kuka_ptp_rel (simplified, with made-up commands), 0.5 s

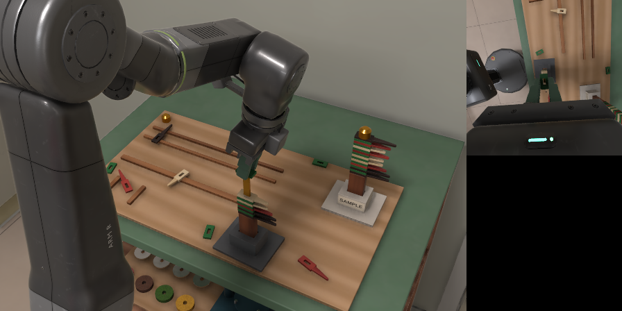R joints 11 20 91 15 68 88, 469 -88 1038, 7 24 -97, 97 -25 0, 16. Torso joints 447. Base. Camera -165 -300 1655, 70 26 -66, 31 -95 -4

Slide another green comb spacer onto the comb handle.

PTP_REL {A1 0.06, A2 0.82, A3 0.70, A4 0.17, A5 -1.45, A6 -0.49}
GRIP(0.5)
